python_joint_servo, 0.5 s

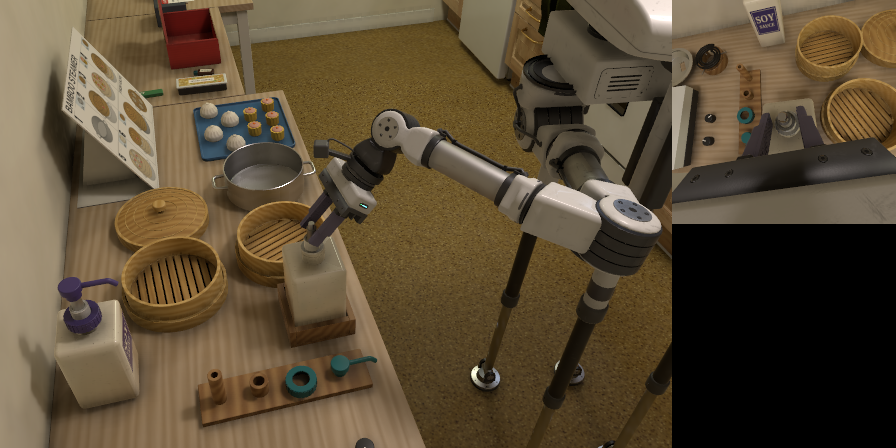R joints -88 96 78 133 -67 -75 116, 700 153 1029, 64 15 -76, 24 -97 1, 35. Torso joints 635. Base. Camera 747 929 1745, -8 -74 -67, -99 12 0
arm.servo_j([-1.535, 1.674, 1.353, 2.330, -1.165, -1.308, 2.021])
arm.gripper.move(0.035)
torso.move(0.635)
base.move(0.000, 0.000, 0.000)

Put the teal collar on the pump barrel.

arm.servo_j([-1.539, 1.679, 1.340, 2.334, -1.177, -1.314, 2.022])
arm.gripper.move(0.044)
